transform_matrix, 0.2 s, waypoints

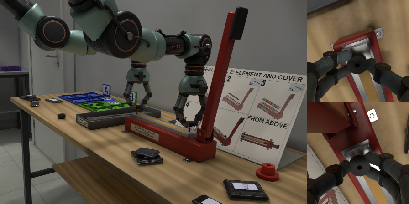R 620 -144 103, 0 0 -100, -93 38 0, 17, tips 0 -17 145, 12 17 146, -12 17 146. L 619 133 104, 0 0 -100, 93 -38 0, 17, tips 0 19 145, 12 -16 146, -12 -16 146. Base. Camera -8 -686 324, 64 74 -19, 76 -65 4
right matrix: -0.380 -0.925 -0.002 0.620 -0.925 0.380 0.001 -0.144 0.000 0.002 -1.000 0.103; gripper: 0.017; thumb: 0.000 -0.017 0.145; index: 0.012 0.017 0.146; middle: -0.012 0.017 0.146
left matrix: 0.376 0.927 -0.001 0.619 0.927 -0.376 -0.002 0.133 -0.002 0.000 -1.000 0.104; gripper: 0.017; thumb: 0.000 0.019 0.145; index: 0.012 -0.016 0.146; middle: -0.012 -0.016 0.146
base: 0.000 0.000 0.000

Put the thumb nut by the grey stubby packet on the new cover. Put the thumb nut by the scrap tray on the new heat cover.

right matrix: -0.380 -0.925 -0.001 0.620 -0.925 0.380 0.001 -0.144 0.000 0.002 -1.000 0.101; gripper: 0.003; thumb: 0.000 -0.007 0.141; index: 0.012 0.009 0.143; middle: -0.012 0.009 0.143
left matrix: 0.375 0.927 -0.001 0.619 0.927 -0.375 -0.002 0.134 -0.002 0.000 -1.000 0.101; gripper: 0.002; thumb: 0.000 0.007 0.141; index: 0.012 -0.007 0.143; middle: -0.012 -0.007 0.143
